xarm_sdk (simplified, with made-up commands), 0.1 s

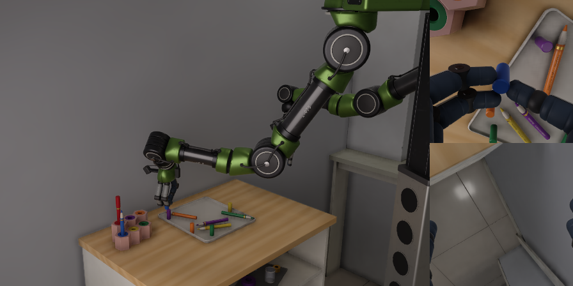R 639 131 150, 28 15 -95, 95 10 30, 126, tips 0 -75 146, 12 73 147, -12 73 147. L 408 646 90, 1 1 -100, 79 -62 0, 5, tips 0 13 129, 12 -12 131, -12 -7 130. Base. Camera -1053 940 781, 91 -28 -31, -30 -96 1
right.set_servo_cartesian([639.5, 130.7, 150.1, 162.7, -6.5, 98.2])
right.set_gripper_position(850)
right.move_thumb(0.0, -74.9, 145.6)
right.move_index(11.5, 73.4, 147.1)
right.move_middle(-11.5, 73.4, 147.1)
left.set_servo_cartesian([408.3, 646.1, 90.3, 179.9, -1.2, 51.8])
left.set_gripper_position(34)
left.move_thumb(0.0, 12.6, 129.4)
left.move_index(11.5, -12.5, 131.2)
left.move_middle(-11.5, -6.8, 129.8)
base.move(0.0, 0.0, 0.0)

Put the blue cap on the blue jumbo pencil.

right.set_servo_cartesian([639.6, 131.2, 150.0, 162.7, -6.5, 98.2])
right.move_thumb(0.0, -74.7, 145.8)
right.move_index(11.5, 73.3, 146.9)
right.move_middle(-11.5, 73.3, 146.9)
left.set_servo_cartesian([377.4, 706.6, 121.9, 180.3, -2.0, 60.0])
left.set_gripper_position(10)
left.move_thumb(0.0, 11.5, 128.6)
left.move_index(11.5, -9.4, 129.9)
left.move_middle(-11.5, -7.5, 129.6)
base.move(0.0, 0.1, 0.0)
